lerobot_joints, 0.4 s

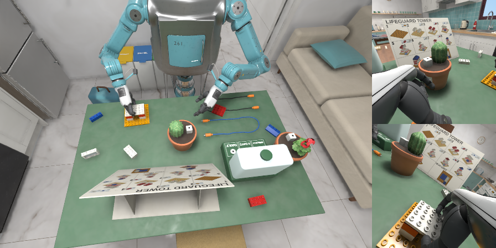R joints 8 44 -2 127 45 -71 24, 448 -270 46, 8 22 -97, 99 13 11, 34, tips 16 11 111, 16 76 108, 7 44 68. L joints 43 34 -42 118 48 -65 60, 474 42 98, -11 -61 -79, -98 17 0, 46, tips 15 -5 124, 15 -89 125, 6 -43 74. Torso joints 316. Base. Camera 970 -33 756, -52 3 -85, 3 100 1
{"right_j1.pos": 8.3, "right_j2.pos": 43.6, "right_j3.pos": -2.2, "right_j4.pos": 126.6, "right_j5.pos": 44.5, "right_j6.pos": -71.2, "right_j7.pos": 24.1, "right_grip.pos": 36, "right_thumb_x.pos": 15.7, "right_thumb_y.pos": 10.7, "right_thumb_z.pos": 111.5, "right_index_x.pos": 16.4, "right_index_y.pos": 76.1, "right_index_z.pos": 108.0, "right_middle_x.pos": 6.5, "right_middle_y.pos": 44.0, "right_middle_z.pos": 68.1, "left_j1.pos": 43.2, "left_j2.pos": 34.0, "left_j3.pos": -42.4, "left_j4.pos": 117.7, "left_j5.pos": 47.8, "left_j6.pos": -64.6, "left_j7.pos": 59.8, "left_grip.pos": 48, "left_thumb_x.pos": 14.8, "left_thumb_y.pos": -4.9, "left_thumb_z.pos": 124.1, "left_index_x.pos": 15.2, "left_index_y.pos": -88.9, "left_index_z.pos": 125.2, "left_middle_x.pos": 6.4, "left_middle_y.pos": -43.5, "left_middle_z.pos": 73.8, "t1.pos": 316.0, "forward.pos": 0.0, "left.pos": 0.0, "turn_left.pos": 0.0}

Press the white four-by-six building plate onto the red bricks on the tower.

{"right_j1.pos": 10.8, "right_j2.pos": 43.9, "right_j3.pos": -3.8, "right_j4.pos": 125.0, "right_j5.pos": 46.1, "right_j6.pos": -74.7, "right_j7.pos": 24.8, "right_grip.pos": 34, "right_thumb_x.pos": 15.8, "right_thumb_y.pos": 12.0, "right_thumb_z.pos": 118.7, "right_index_x.pos": 15.6, "right_index_y.pos": 82.2, "right_index_z.pos": 119.6, "right_middle_x.pos": 6.5, "right_middle_y.pos": 44.0, "right_middle_z.pos": 71.6, "left_j1.pos": 43.4, "left_j2.pos": 33.8, "left_j3.pos": -42.5, "left_j4.pos": 117.4, "left_j5.pos": 47.9, "left_j6.pos": -64.7, "left_j7.pos": 59.7, "left_grip.pos": 48, "left_thumb_x.pos": 15.0, "left_thumb_y.pos": -4.8, "left_thumb_z.pos": 124.1, "left_index_x.pos": 15.2, "left_index_y.pos": -88.9, "left_index_z.pos": 125.2, "left_middle_x.pos": 6.4, "left_middle_y.pos": -43.7, "left_middle_z.pos": 73.7, "t1.pos": 315.3, "forward.pos": 0.0, "left.pos": -0.2, "turn_left.pos": 0.0}
